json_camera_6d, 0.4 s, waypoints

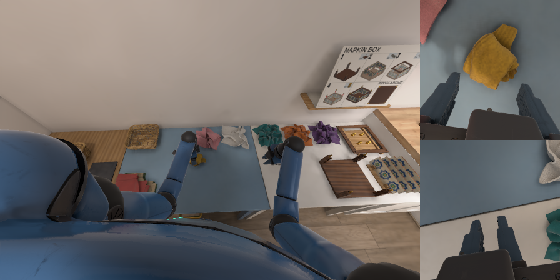R 307 110 827, -19 40 90, -6 -92 40, 22. L -107 104 938, -2 50 87, 24 84 -48, 80. Base. Camera 1690, 0 -56 -83
{"right": {"position": [0.307, 0.110, 0.827], "rotation": [-0.981, -0.023, -0.193, -0.057, -0.915, 0.399], "gripper": 0.022}, "left": {"position": [-0.107, 0.104, 0.938], "rotation": [0.970, -0.202, 0.134, 0.242, 0.842, -0.482], "gripper": 0.080}, "base": [0.000, 0.000, 0.000]}

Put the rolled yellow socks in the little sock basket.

{"right": {"position": [0.307, 0.110, 0.827], "rotation": [-0.981, -0.023, -0.193, -0.057, -0.915, 0.399], "gripper": 0.022}, "left": {"position": [-0.105, 0.102, 0.935], "rotation": [0.938, -0.305, 0.163, 0.345, 0.810, -0.473], "gripper": 0.080}, "base": [0.000, 0.000, 0.000]}
